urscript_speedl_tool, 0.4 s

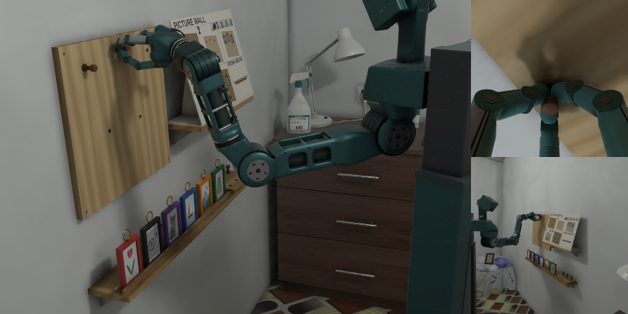R -278 161 1331, -94 1 35, -30 50 -82, 3, tips 0 -9 151, 9 5 151, -8 5 151. Base. Camera 1473, -1 32 95, 100 4 0

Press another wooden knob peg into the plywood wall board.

speedl(in_tool([0.000, 0.002, -0.014, 0.00, 0.00, 0.00]), a=5)
rq_move(255)
set_thumb([0.000, -0.006, 0.005])
set_index([0.008, 0.005, 0.009])
set_middle([-0.015, -0.003, 0.007])
set_base([0.001, 0.000, -0.001])
